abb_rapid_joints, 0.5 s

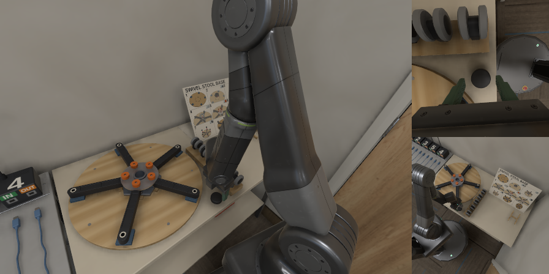R joints -22 42 129 -45 14 140, 369 32 47, 5 -17 -98, -96 -27 0, 62. Torso joints 462. Base. Camera 14 311 641, 69 -39 -61, -43 -90 9
MoveAbsJ [-21.6,41.8,129.1,-45.0,14.1,140.2], vmax, fine, tool0;
g_MoveTo 61.7;
Set_torso [461.8];
Set_base [0.0,0.0,0.0];

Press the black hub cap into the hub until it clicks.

MoveAbsJ [-21.5,42.2,129.3,-47.5,13.6,142.6], vmax, fine, tool0;
Set_base [0.0,-0.1,0.0];
